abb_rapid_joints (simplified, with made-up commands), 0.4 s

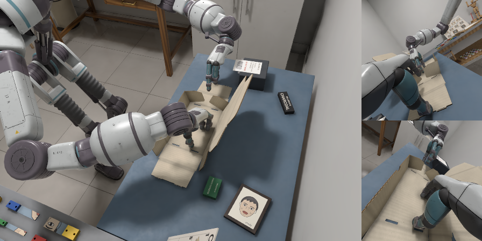R joints 74 44 -52 96 83 -67 -46, 721 -146 23, 8 -1 -100, 15 99 1, 72, tips 24 12 153, 29 102 154, 6 105 154. L joints 64 44 -42 93 114 -60 -69, 689 105 51, 4 -50 -86, -5 86 -50, 67, tips 21 6 152, 21 -109 155, 9 -54 93. Torso joints 433. Base. Camera 973 -712 881, -31 55 -78, 91 40 -8
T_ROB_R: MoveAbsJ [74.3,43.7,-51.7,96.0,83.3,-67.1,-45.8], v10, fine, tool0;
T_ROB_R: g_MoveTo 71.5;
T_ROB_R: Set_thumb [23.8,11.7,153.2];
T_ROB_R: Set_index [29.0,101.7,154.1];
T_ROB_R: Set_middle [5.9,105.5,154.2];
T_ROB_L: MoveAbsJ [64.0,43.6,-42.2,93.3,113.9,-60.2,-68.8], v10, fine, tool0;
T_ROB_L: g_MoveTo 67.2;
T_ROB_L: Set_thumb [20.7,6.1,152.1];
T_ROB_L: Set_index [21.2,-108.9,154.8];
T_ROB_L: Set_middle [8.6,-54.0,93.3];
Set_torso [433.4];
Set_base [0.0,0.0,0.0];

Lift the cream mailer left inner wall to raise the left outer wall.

T_ROB_R: MoveAbsJ [72.8,43.5,-51.9,94.9,83.1,-65.4,-47.2], v40, fine, tool0;
T_ROB_R: g_MoveTo 57.0;
T_ROB_R: Set_thumb [26.9,19.0,154.1];
T_ROB_R: Set_index [31.2,109.2,155.4];
T_ROB_R: Set_middle [6.0,104.9,154.2];
T_ROB_L: MoveAbsJ [63.8,41.0,-41.4,94.4,114.4,-58.6,-69.3], v80, fine, tool0;
T_ROB_L: g_MoveTo 55.6;
T_ROB_L: Set_thumb [21.2,-19.2,153.0];
T_ROB_L: Set_index [21.3,-108.9,154.9];
T_ROB_L: Set_middle [8.6,-54.1,93.4];
Set_torso [431.9];
Set_base [0.1,0.1,0.0];
